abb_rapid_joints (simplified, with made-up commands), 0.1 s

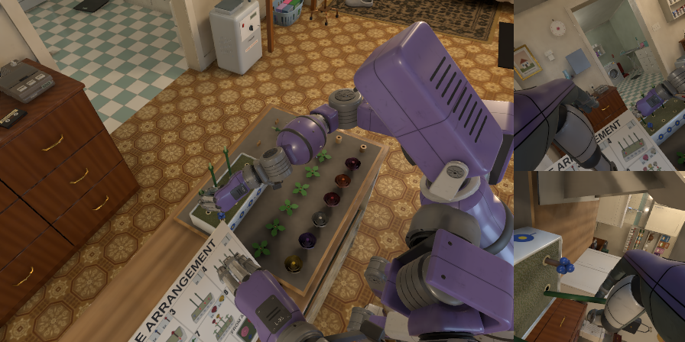R joints 110 17 -85 95 23 -39 -15, 633 139 151, 91 8 -40, -9 100 0, 6, tips 15 32 124, 16 62 125, 7 44 74, -10 40 66. L joints 136 117 -59 127 123 -62 -2, 343 350 352, 40 -26 -88, -83 29 -47, 96, tips 15 12 123, 21 -106 124, 4 -106 125, -13 -107 122. Torso joints 337. Base. Camera 223 503 909, 33 -52 -78, -88 -46 -7
T_ROB_R: MoveAbsJ [110.4,17.0,-85.2,95.4,22.9,-38.6,-14.6], v10, fine, tool0;
T_ROB_R: g_MoveTo 5.8;
T_ROB_R: Set_thumb [15.2,32.1,123.9];
T_ROB_R: Set_index [15.7,61.7,125.0];
T_ROB_R: Set_middle [6.6,44.1,73.7];
T_ROB_R: Set_ring [-9.8,40.2,65.9];
T_ROB_L: MoveAbsJ [135.7,116.9,-58.7,126.7,123.1,-62.5,-1.6], v10, fine, tool0;
T_ROB_L: g_MoveTo 96.0;
T_ROB_L: Set_thumb [15.0,12.0,123.1];
T_ROB_L: Set_index [21.1,-105.7,124.2];
T_ROB_L: Set_middle [4.0,-106.2,125.3];
T_ROB_L: Set_ring [-12.5,-106.9,121.5];
Set_torso [337.0];
Set_base [0.0,0.0,0.0];

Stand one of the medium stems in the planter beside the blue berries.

T_ROB_R: MoveAbsJ [113.0,16.9,-86.3,94.5,30.7,-38.8,-15.8], v150, fine, tool0;
T_ROB_R: g_MoveTo 6.2;
T_ROB_R: Set_thumb [15.3,31.7,123.9];
T_ROB_R: Set_index [15.6,62.0,125.1];
T_ROB_R: Set_ring [-9.8,40.2,66.1];
